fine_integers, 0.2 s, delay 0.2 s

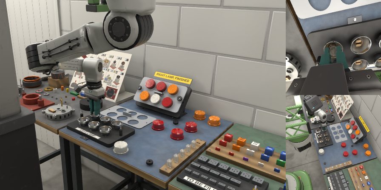R 570 429 65, 0 0 -100, 1 -100 0, 18. Base. Camera -261 -526 613, 73 59 -35, 63 -78 2
57046,42896,6549,31402,115,-9,1790,0,0,0

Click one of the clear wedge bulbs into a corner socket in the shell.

57017,42920,5658,31405,113,10,11,11,-7,-2
